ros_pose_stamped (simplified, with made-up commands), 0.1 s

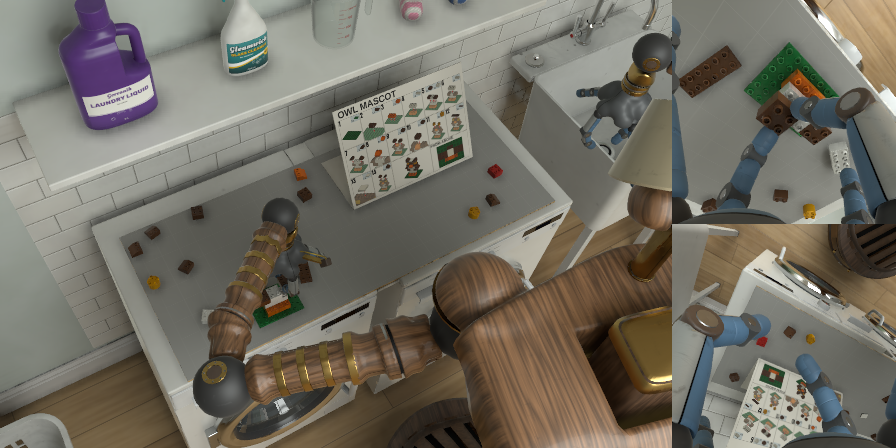R 532 -318 384, 0 0 -100, 0 100 0, 44, tips 0 -32 179, 146 0 158, 0 32 179, -146 0 158. L 476 496 111, 0 0 -100, -97 -24 0, 25, tips 0 22 178, 122 0 175, 0 -22 177, -115 0 177. Base. Camera -385 661 1674, 53 -18 -83, -25 -97 5
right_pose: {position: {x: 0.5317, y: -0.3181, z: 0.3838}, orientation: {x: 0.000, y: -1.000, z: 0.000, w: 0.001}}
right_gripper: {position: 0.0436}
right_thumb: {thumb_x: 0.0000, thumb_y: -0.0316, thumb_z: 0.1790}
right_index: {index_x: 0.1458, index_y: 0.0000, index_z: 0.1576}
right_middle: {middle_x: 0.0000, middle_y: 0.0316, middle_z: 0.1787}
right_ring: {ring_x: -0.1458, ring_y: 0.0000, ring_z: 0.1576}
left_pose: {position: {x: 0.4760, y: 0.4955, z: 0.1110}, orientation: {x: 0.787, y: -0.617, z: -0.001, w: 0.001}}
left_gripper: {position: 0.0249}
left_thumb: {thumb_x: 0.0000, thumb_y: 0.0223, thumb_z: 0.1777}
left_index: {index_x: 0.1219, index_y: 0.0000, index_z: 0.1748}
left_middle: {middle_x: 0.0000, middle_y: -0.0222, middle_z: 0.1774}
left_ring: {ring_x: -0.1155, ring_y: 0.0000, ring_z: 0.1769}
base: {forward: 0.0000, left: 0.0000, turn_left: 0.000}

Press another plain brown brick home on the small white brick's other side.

right_pose: {position: {x: 0.5311, y: -0.3182, z: 0.3840}, orientation: {x: 0.000, y: -1.000, z: 0.000, w: 0.001}}
right_gripper: {position: 0.0435}
right_index: {index_x: 0.1465, index_y: 0.0000, index_z: 0.1570}
right_middle: {middle_x: 0.0000, middle_y: 0.0312, middle_z: 0.1783}
right_ring: {ring_x: -0.1465, ring_y: 0.0000, ring_z: 0.1570}
left_pose: {position: {x: 0.4745, y: 0.4943, z: 0.0965}, orientation: {x: 0.787, y: -0.617, z: -0.004, w: 0.010}}
left_gripper: {position: 0.0103}
left_thumb: {thumb_x: 0.0000, thumb_y: 0.0005, thumb_z: 0.1643}
left_index: {index_x: 0.1215, index_y: 0.0000, index_z: 0.1750}
left_middle: {middle_x: 0.0000, middle_y: 0.0079, middle_z: 0.1584}
left_ring: {ring_x: -0.1151, ring_y: 0.0000, ring_z: 0.1770}
